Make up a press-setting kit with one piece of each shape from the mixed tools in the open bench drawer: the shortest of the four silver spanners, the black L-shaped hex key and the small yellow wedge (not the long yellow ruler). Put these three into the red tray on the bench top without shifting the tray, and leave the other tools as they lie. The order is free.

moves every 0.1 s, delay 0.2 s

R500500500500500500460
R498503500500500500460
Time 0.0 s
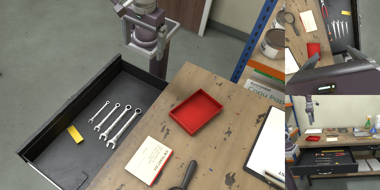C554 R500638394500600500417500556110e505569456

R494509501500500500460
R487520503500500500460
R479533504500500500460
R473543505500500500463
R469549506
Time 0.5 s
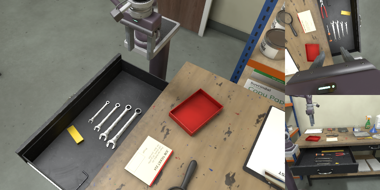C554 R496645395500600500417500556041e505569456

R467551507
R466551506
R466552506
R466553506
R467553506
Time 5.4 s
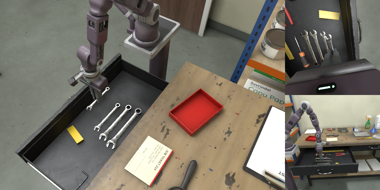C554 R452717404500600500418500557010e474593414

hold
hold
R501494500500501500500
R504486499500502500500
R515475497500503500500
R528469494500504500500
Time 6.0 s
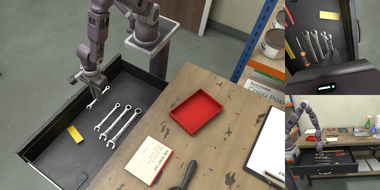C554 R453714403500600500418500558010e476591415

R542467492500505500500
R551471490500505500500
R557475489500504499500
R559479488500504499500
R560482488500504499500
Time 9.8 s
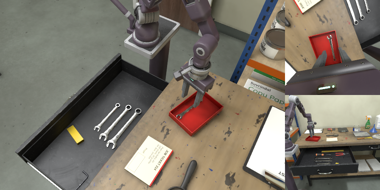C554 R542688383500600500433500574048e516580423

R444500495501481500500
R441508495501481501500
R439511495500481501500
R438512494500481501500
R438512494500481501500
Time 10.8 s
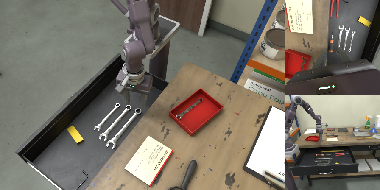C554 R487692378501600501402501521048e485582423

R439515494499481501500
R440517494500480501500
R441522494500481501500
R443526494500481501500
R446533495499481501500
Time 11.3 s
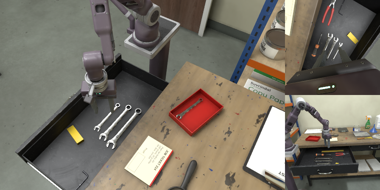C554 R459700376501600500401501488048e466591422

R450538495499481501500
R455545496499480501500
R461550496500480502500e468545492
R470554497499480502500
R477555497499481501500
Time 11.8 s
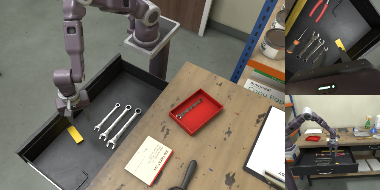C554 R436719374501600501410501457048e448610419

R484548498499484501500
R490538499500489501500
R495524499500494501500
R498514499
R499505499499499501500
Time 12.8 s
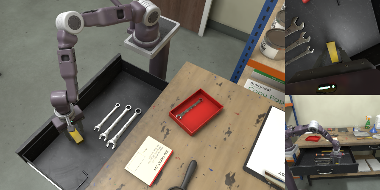C554 R428740373500600500422500437048e441628415

R499511501
R499511501
R499509500
R500505500
hold
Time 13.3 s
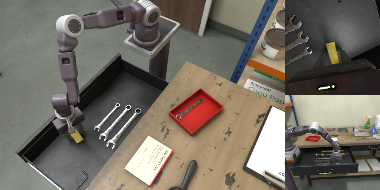C554 R428745373500600500422500437048e441631414

hold
hold
R500500500500500500478
hold
hold
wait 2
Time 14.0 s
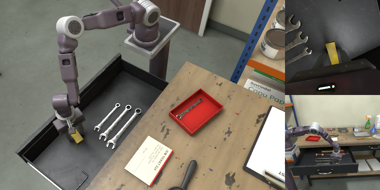C554 R428745373500600500422500437031e441632414

hold
R500500500500500500494
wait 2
R500495500
R501489500
R501477500
R502467500
R504456500
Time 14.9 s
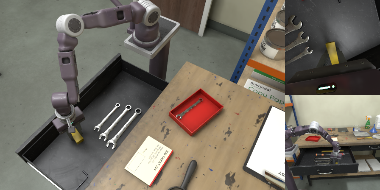C554 R428741373500600500422500437031e441628415

R506452500
R506453501
R505460501
R504473501e502486510
R502484500e500493506
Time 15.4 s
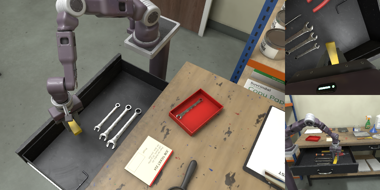C554 R430720373499600499422499437031e445613421

hold
hold
R501500500
hold
hold
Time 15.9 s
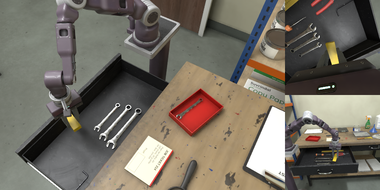C554 R431716373500600500422500437031e445611422

R501494500500503500500
R504487500500507500500
R515477499500512500500
R528471499500516499500
R542470499500518499500
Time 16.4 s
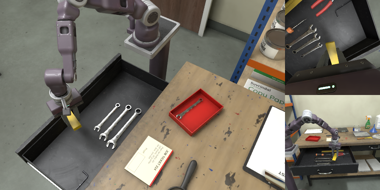C554 R433711373499600500417499444031e447607423

R552473499500518499500
R557478499501518499500
R559482500501518499500
R560485499501518499500
R561487499500518499500
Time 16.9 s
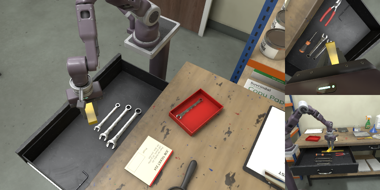C554 R457699373499600500404499471031e464592422

R562488499500518499500
R561489499500518499500e534487497
R561489499501518499500
R562489499500518499500
R562489499500518499500
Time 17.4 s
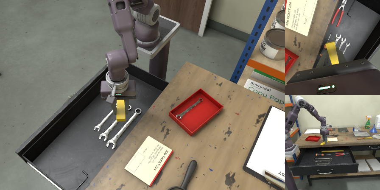C554 R486693372499600500400499501031e482585420

R561489499500518499500
R561489498500518499500
R561489499500518499500
R561489498500518499500
R560490499500518499500
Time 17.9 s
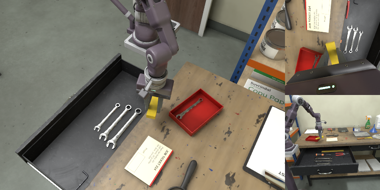C554 R515687371499600500405499531031e500582419

R559493499500518499500
R556500499500517499500
R546513499500514499500
R535526499500511499500e521516483
R522537499
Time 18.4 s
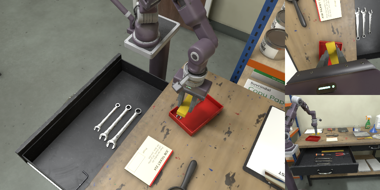C554 R542686371499600500417499556031e515585416

R511541499
R503538500
R501529500
R500518500
R500510500500500500510
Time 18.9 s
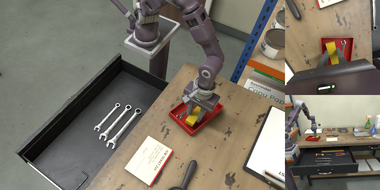C554 R548703371500600500420500561031e522593408

R499504500500500500507
hold
hold
hold
hold
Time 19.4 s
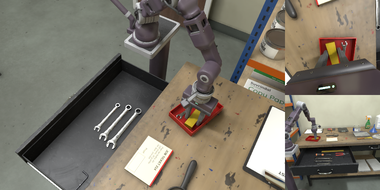C554 R548706371500600500420500561038e523594407

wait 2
R500493500
R500484500500500500483
R499469499
R497458498
R489454495
R479459490
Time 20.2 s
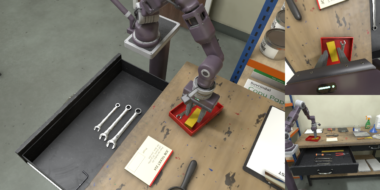C554 R548695371500600500420500560032e520589411

R465472484499500501500
R454485480498500502500
R446497477
R442503475498500502500e472505491
R441507474
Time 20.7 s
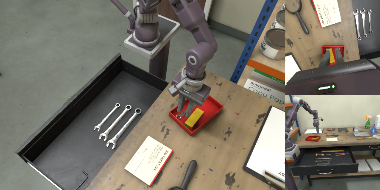C554 R531683363499600498420500560021e510585414

R441507474498500502500
R442507474498500502500
R442507474498501502500
R442507474498501502500
R442507475497500502500
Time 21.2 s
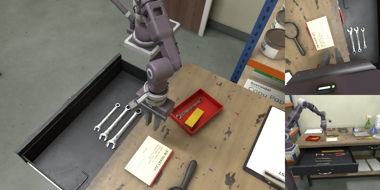C554 R502686351497600496421500561021e496591409

R442508474497500502500
R443511474497500502500
R444516474498500503500
R445521475498500503500
R449528477498500502500
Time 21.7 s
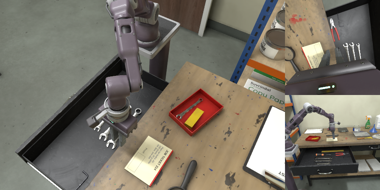C554 R475691339495600493421500561021e483601402

R452534478497500502500
R457541480497500502500
R463547482497500502500
R470554485497500502500e485549487
R477557487497500502500
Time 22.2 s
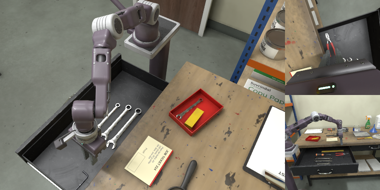C554 R452708329492599490421500561021e473622393

R483559490497500502500
R488557492497500502500
R494549495498500502500
R497539496
R499525497499500501500
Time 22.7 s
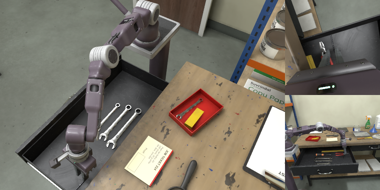C554 R444735325490599487421500561021e470644389

R500515498
hold
hold
hold
R499504501
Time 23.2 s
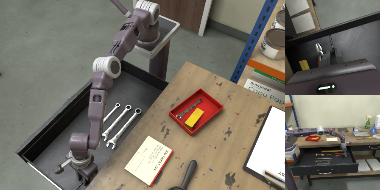C554 R443742324489598486421500561021e471651388

R499508502
R499509502
R500506501
R500503500
hold
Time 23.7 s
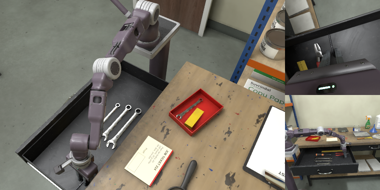C554 R443745325489598486421500561021e471653388

hold
R500500500500500500479
hold
hold
hold
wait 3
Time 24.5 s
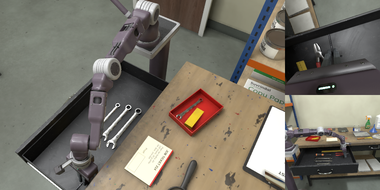C554 R443745325489598486421500561006e471653388

hold
R500495499
R500489500
R501477500
R502467501
R504456502
R505451503
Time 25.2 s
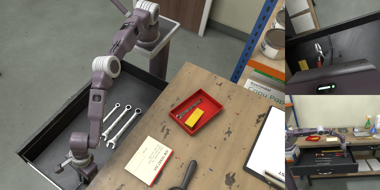C554 R443739325489598486421500561006e470645388

R505453503
R505459503
R503473502
R502484501e497489505
R500494501e497496503
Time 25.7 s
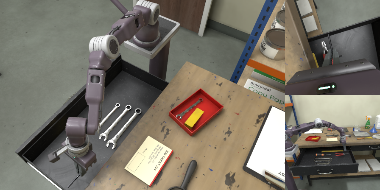C554 R445718326489598486421500561006e471629391

R500498501
hold
hold
R501493500
R503485501
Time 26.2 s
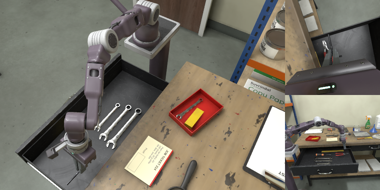C554 R446716326489598486421500561006e470628392

R511473505
R521465510
R534463516
R544467521
R550475524
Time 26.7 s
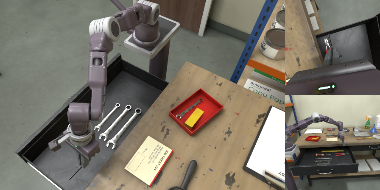C554 R453703330489598485421500561006e474614396

R554480526
R556485526e529466518
R557488527e529470518
R558490527
R558491527
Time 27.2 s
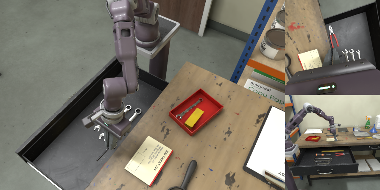C554 R478693342488598485421500561006e489595405

R557492527
R558493527
R558493527
R558493527
R558492527
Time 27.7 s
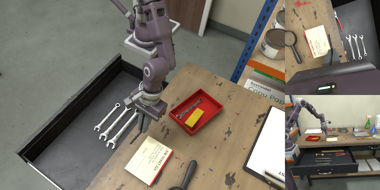C554 R505689354489598485421500561006e505586414

R557492527
R557492527
R558493527
R558492527e520497511
R558493527e515500506
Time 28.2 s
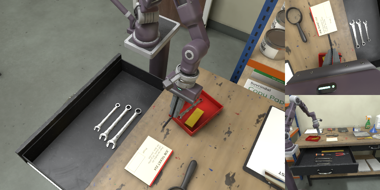C554 R533685367488598485421500561006e518581422

R556496526e511503499
R554501525e511508492
R546513522e512512486
R537525517e513517480
R523537510e510522474
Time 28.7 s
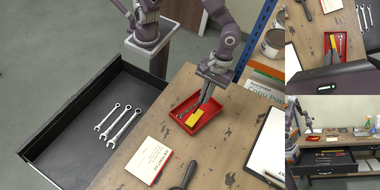C554 R559685380488598486421499561006e525584421

R513543506e505526469
R505540502e502524472
R502532501e503518481
R501519500e503510490
R500511500500500500510
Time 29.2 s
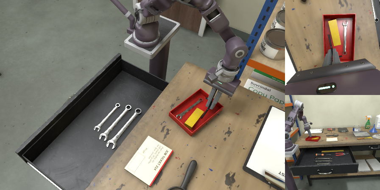C554 R565703382489598486421500561006e529594409

R500504500500500500508
hold
hold
hold
hold
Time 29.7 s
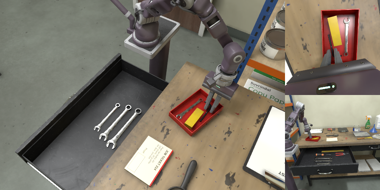C554 R565705383489598486421500561014e530596408

R500495500
R500489500
R500478500
R500468500500499500540
R496458504500500500540
R493454508500500500540
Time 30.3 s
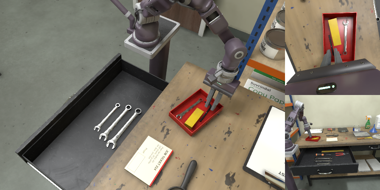C554 R565698383489598486421500561014e527592411

R490457513500500500540
R489464514500500501540e484481522
R491477511
R495487507
R498495503
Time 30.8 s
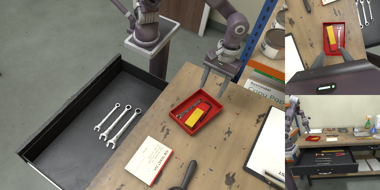C554 R561679388489598485420500561060e519582422

hold
hold
R500500500
hold
hold
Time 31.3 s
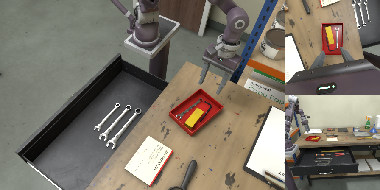C554 R561678388489598486421500561060e519581423

hold
hold
hold
hold
hold
